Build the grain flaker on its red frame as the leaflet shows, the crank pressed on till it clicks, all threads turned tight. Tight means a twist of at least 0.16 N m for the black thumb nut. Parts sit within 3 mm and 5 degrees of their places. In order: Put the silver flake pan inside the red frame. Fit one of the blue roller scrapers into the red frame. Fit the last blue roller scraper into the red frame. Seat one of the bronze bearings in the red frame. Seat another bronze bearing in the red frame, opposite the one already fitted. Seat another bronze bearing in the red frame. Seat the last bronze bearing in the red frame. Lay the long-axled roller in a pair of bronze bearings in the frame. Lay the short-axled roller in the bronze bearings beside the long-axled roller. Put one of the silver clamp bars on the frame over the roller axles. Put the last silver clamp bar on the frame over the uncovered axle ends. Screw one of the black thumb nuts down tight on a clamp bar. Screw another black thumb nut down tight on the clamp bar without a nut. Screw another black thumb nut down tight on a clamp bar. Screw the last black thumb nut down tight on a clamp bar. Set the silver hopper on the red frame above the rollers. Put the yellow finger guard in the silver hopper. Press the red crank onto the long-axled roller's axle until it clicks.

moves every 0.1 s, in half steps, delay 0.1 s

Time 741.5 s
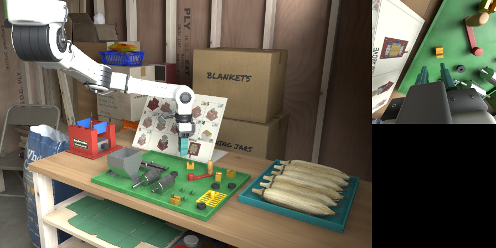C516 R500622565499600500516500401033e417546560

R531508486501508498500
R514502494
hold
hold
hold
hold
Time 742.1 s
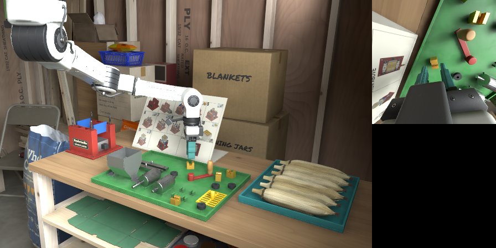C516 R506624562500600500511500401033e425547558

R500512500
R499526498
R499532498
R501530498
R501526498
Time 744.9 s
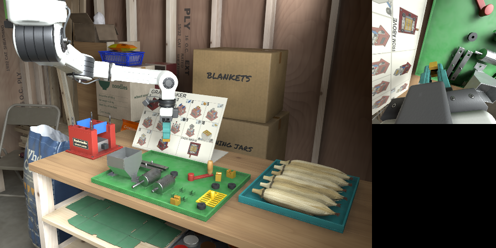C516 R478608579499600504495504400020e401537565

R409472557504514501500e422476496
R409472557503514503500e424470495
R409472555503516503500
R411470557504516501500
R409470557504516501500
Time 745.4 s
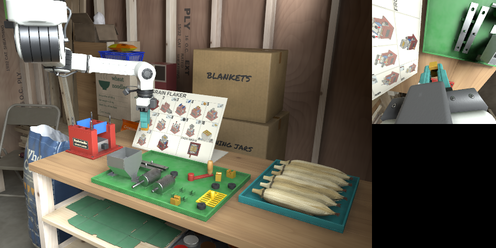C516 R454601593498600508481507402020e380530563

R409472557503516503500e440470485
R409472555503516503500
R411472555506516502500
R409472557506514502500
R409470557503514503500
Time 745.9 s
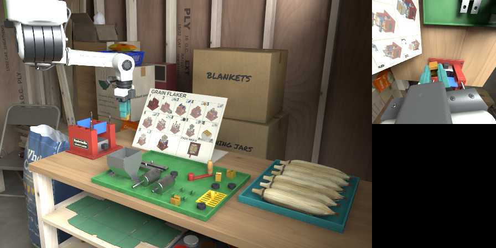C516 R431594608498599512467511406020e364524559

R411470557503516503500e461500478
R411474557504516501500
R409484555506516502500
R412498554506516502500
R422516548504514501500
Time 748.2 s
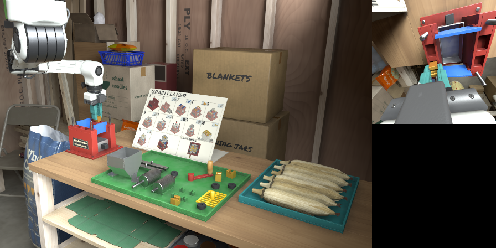C516 R395604630499599516447513416020e353531551

R501504498496500499500
R499506502486500498500
R499510504478500498500
R499512504477500500500
R499508502482500499500
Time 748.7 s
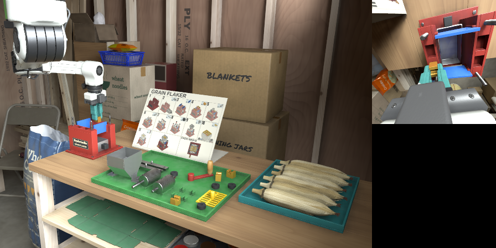C516 R395605630500600508447507415020e358532554

R499506502490500499500
R500506500
hold
hold
hold
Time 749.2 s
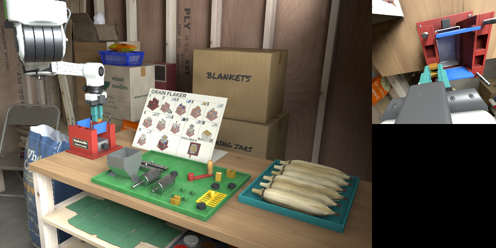C516 R395607631500600499447500415020e363533557

R500500500500500500510
hold
hold
hold
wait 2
R500488500
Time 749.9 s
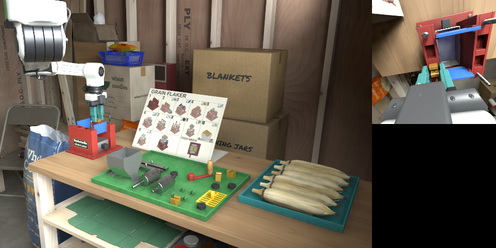C516 R395607631500600499447500415030e363533557

R501468498
R513448491500500500503
R538438478e484464499
R565446463
R583468451500502500500
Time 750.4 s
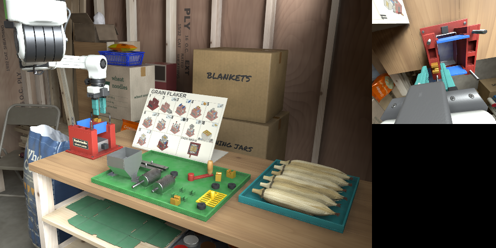C516 R401597628500600500447500415033e361528557

R593490444498504499500
R596504440
R596512440500502500500e526508512
R596514440500502500500e532508513
R598512443500504500500e537508515
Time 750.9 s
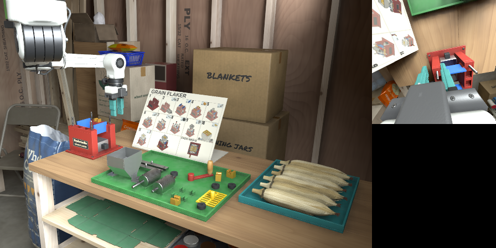C516 R425596613500600500445500416033e363528558

R598514443e544514515
R596514442e549512516
R596514442498502499500e554512516
R596514442498504499500e558514515
R596514442500504500500e565512515
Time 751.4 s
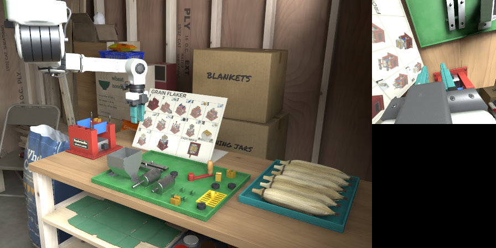C516 R450600598500600499444499417033e375531562

R596512442
R596512442501502498500
R596514442501504498500
R596514442e582510505
R598514443500502500500e587506502
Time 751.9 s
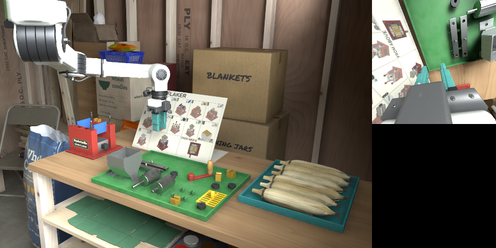C516 R475604583500600500441500419033e393535565

R596514442500502500500e588506498
R596514442500504500500
R596512440
R596512440500502500500
R596514442501502498500
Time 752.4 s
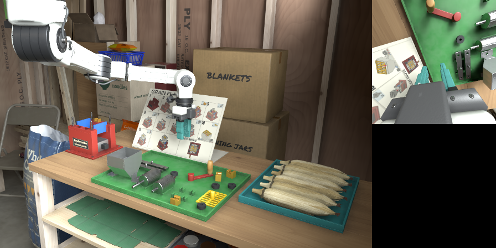C516 R501607568500600499439499420033e417537564

R595514444501504498500e593500473
R596514442
R596512442
R596516442500502500500
R593518446
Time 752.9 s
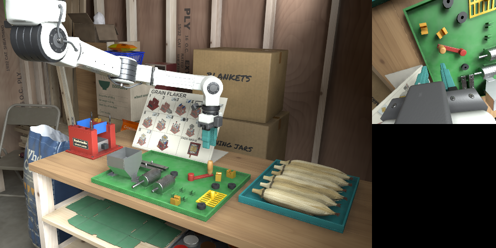C516 R526611553500600499438499422033e442539555

R586520448502504499500
R569520457
R548522472
R525518486
R510510495
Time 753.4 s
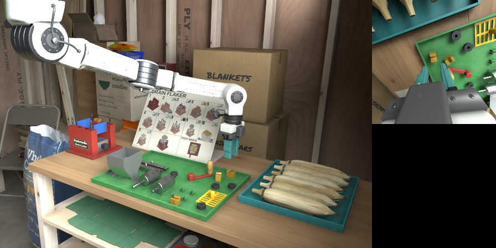C516 R544617543500600500436500423033e462540541

hold
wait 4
R499498502
hold
hold
hold
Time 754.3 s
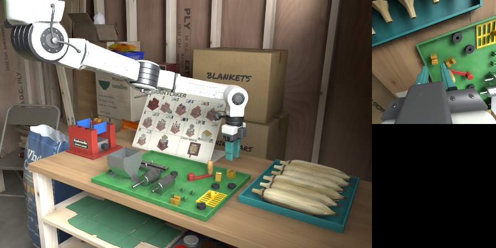C516 R544617543500600500436500423033e464541539

R499512498500502500500
R499528498e507508492
R499546498499502502500e509512482
R501550498500502500500
R501546498
R500536500
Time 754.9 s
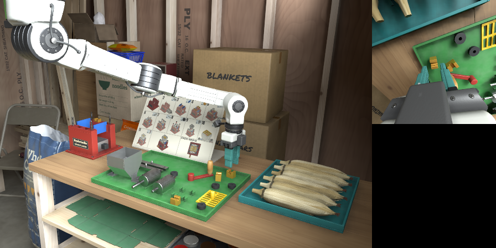C516 R544626542500600500435500424033e466543536

R501528498
R500522500
R498514499
hold
hold
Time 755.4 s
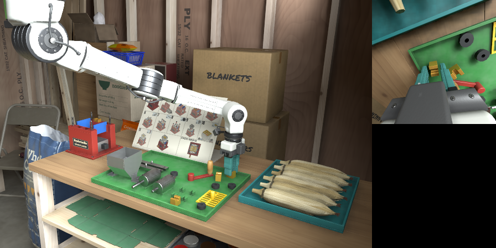C516 R544633542500600500435500424033e467547533

hold
R500498500500500500467
hold
hold
hold
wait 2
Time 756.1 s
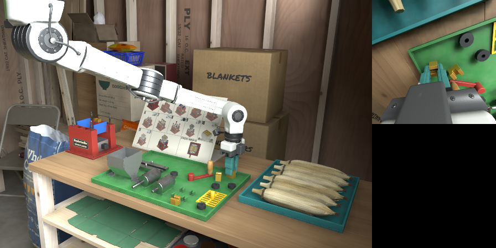C516 R544633542500600500435500424020e467547533

hold
hold
R500480500
R498458501
R481436507
R460426516
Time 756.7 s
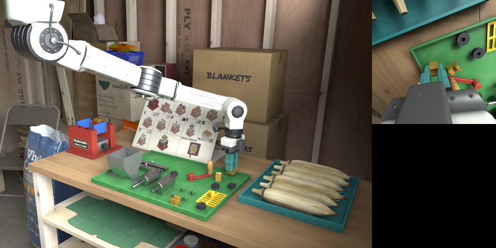C516 R544627542500600500435500424020e466545535

R436430527502498501500e428472575
R417444534e414476573
R404458537501498502500e406484566
R399468539502496501500e400490558
R398476541e400492550
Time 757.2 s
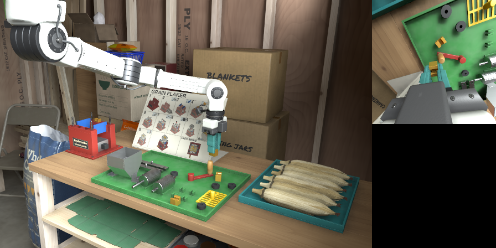C516 R525613550500600502436502423020e446539553

R398478541502498501500e403492541
R397480539503498503500e401490534
R397478539e400488527
R397478541502496501500e398486522
R398478541502496501500
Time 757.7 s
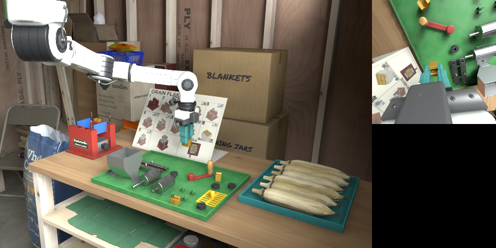C516 R498607560500600505438504422020e420537563

R398480541504498501500
R399480539504498501500
R399478539e401480498
R399478539502498501500e402474494
R399478539502496501500
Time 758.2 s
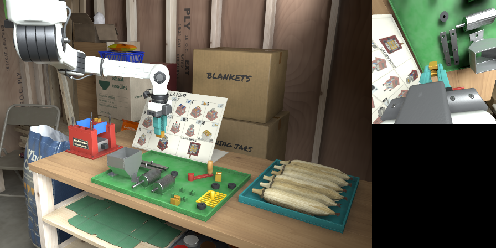C516 R472602571500600508440506420020e393533565

R399478539504496501500
R399478539
R399480539504498501500
R401478540e415474469
R401478540502496501500e420472466
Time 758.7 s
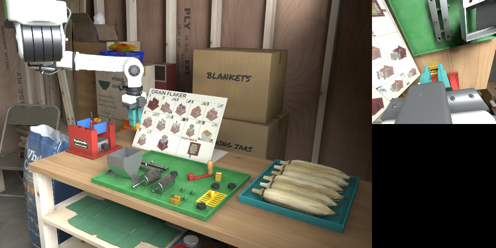C516 R446597581500599511442508419020e368528560

R399478539504496501500e425474464
R399480539e425482457
R399478539504498501500e432500453
R398478541e439512451
R401480540504496501500
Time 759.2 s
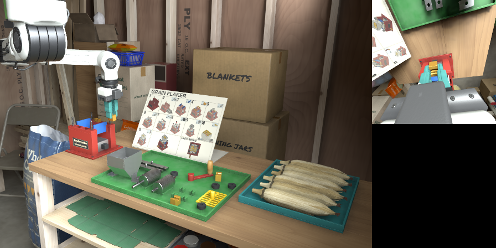C516 R419591592499599513444510418020e348524549

R401478540
R399482539504496501500
R399490539
R406506537504498499500e467498463
R418524532
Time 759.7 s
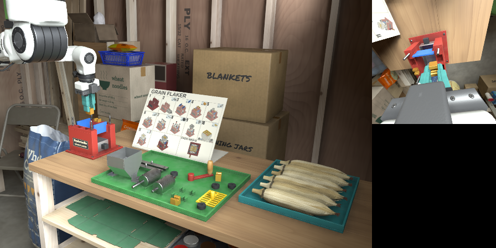C516 R393588602498599515446512417020e335524538

R437544523502498501500
R458558515502498501500
R479556508
R493542502
R500522500
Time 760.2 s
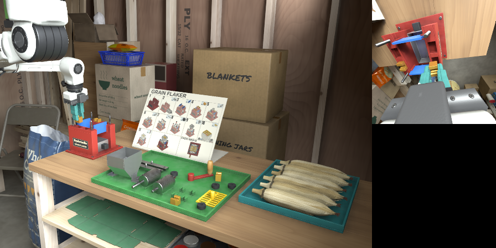C516 R381600607498599517447514416020e332529532

R501508498
hold
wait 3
R500502500
R498506501499500498500
R498508499
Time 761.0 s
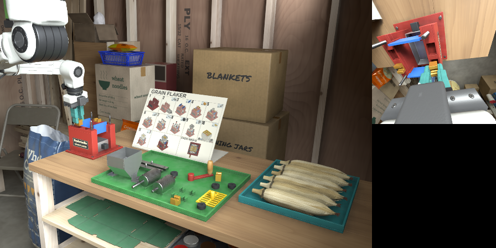C516 R381602607498598517447514416020e332531532

R500508500
R501506496
R502502494
R500502494
R501504498496500499500
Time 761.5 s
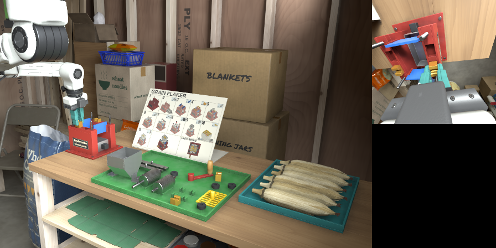C516 R381604606499599517447514416020e332533531

R502506501486500498500
R501508504478500498500
R501508504477500500500
R499508502482500499500
R499508502488500499500
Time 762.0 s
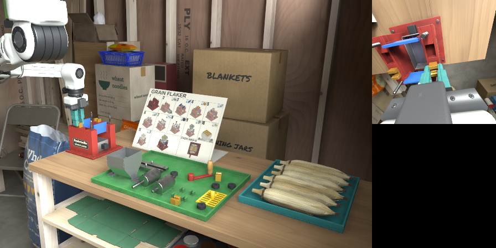C516 R381606607500600504447504415020e336533536

R500506500e506498508
R500502500
hold
hold
R500500500500500500510
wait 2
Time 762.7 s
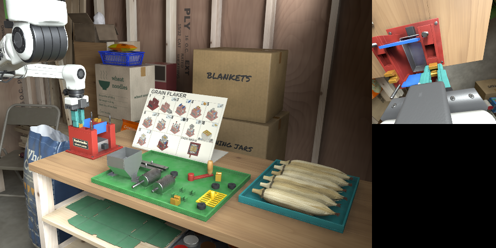C516 R380607607501600499447500415020e338533538

hold
hold
hold
R501488498
R501468498
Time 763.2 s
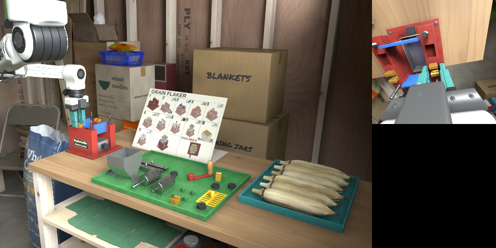C516 R380607607501600499447500415030e338533538

R506444495500496500500
R517422486500492500500
R536422469500488500503e488460499
R556438450500480500500e492468500
R573468436499474502500e498484501
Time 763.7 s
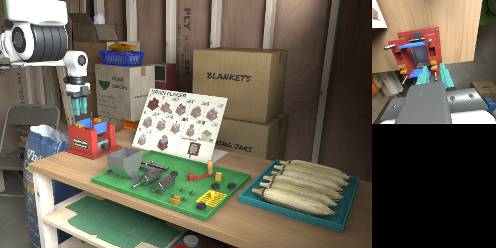C516 R386591603501600500453500412030e336526538

R583494428500470500500e505508504
R586512427498470499500e512522508
R584520426498470499500e521526514
R583524428498470499500e524526517
R583524428500470500500e531528522
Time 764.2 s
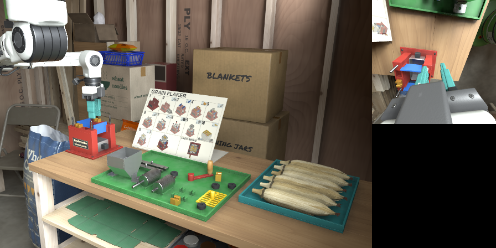C516 R407592584500600500478500402033e337527539

R583524428500468500500e535532523
R583524428500468500500
R584524426498470499500
R584522426498470499500
R583522428500470500500
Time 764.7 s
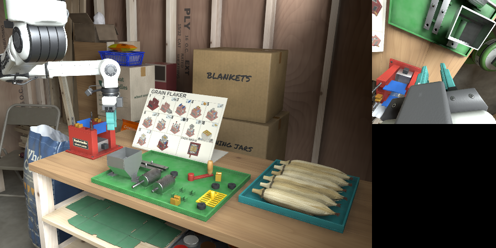C516 R429598566500600499506499400033e347536545

R583524428500470500500e569542528
R582524426500470500500e574542526
R580524425500470500500e577546520
R577522422500470500500
R575524420500470500500
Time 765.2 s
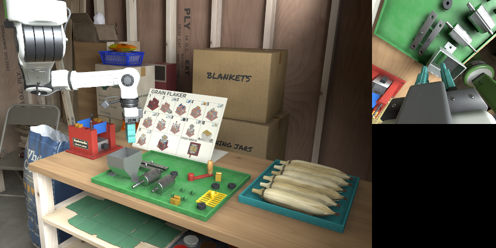C516 R450604547500600500532500405033e366548552

R574524417500468500500
R572524417500468500500e590548497
R569522414500470500500e592526506
R565522411500472500500e593522502
R562522410500470500500e593532489
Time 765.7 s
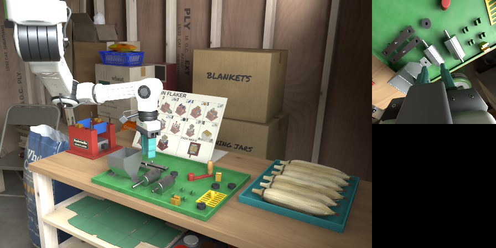C516 R469611525500600500557500418033e389560553

R560522409501470498500e595524488
R560524409501470498500e595524482
R558524407500472500500e592534464
R555526410498472499500e581542451
R551528417498474499500
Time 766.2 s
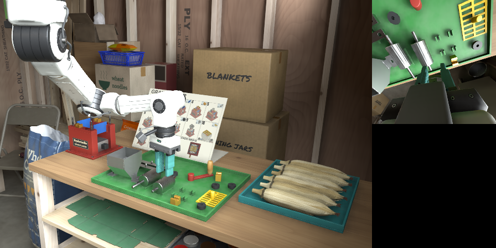C516 R485617501500600500576500435033e415567548

R542528435501480498500
R527528456501486498500
R515520477501492498500
R505510491
R502502499
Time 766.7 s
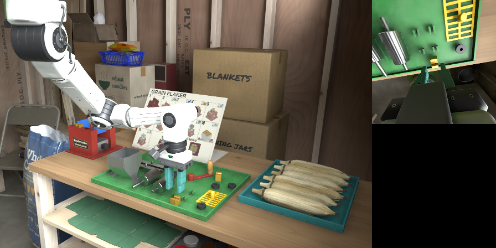C516 R493624488500600500585500447033e427575538

hold
hold
R500512500
R500524500499502502500
R500532500
R502530501
